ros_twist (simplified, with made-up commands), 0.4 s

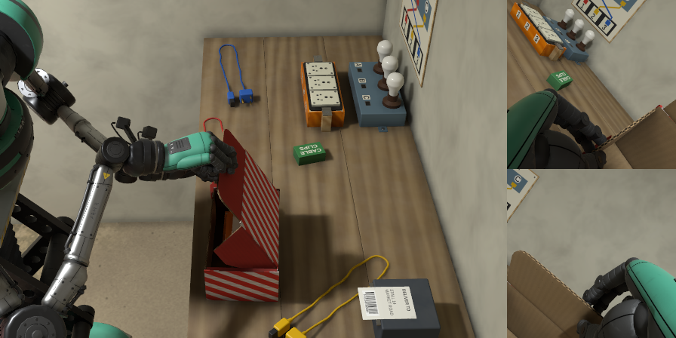R 490 -19 268, 60 14 -79, 77 19 61, 5, tips 15 36 124, 24 57 126, 6 56 125, -10 40 66, -22 39 60. L 499 112 130, 84 -47 -26, -48 -88 4, 1, tips 15 -37 124, 24 -53 126, 6 -52 126, -10 -43 56, -22 -42 51. Base. Camera 520 -1039 1155, 2 75 -66, 100 -3 0

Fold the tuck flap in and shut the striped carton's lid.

right_twist: {linear: {x: -0.015, y: 0.000, z: -0.008}, angular: {x: 0.15, y: -0.60, z: -0.02}}
right_gripper: {position: 0.000}
right_thumb: {thumb_x: 0.000, thumb_y: 0.014, thumb_z: 0.000}
right_index: {index_x: 0.000, index_y: 0.013, index_z: 0.000}
right_middle: {middle_x: 0.000, middle_y: 0.001, middle_z: 0.001}
right_ring: {ring_x: 0.000, ring_y: 0.000, ring_z: 0.000}
right_little: {little_x: 0.000, little_y: 0.000, little_z: 0.000}
left_twist: {linear: {x: 0.000, y: 0.000, z: 0.000}, angular: {x: 0.00, y: 0.00, z: 0.00}}
left_gripper: {position: 0.000}
left_thumb: {thumb_x: 0.000, thumb_y: 0.000, thumb_z: 0.000}
left_index: {index_x: 0.000, index_y: 0.000, index_z: 0.000}
left_middle: {middle_x: 0.000, middle_y: 0.000, middle_z: 0.000}
left_ring: {ring_x: 0.000, ring_y: 0.000, ring_z: 0.000}
left_little: {little_x: 0.000, little_y: 0.000, little_z: 0.000}
cmd_vel: {linear: {x: 0.000, y: 0.000}, angular: {z: 0.000}}
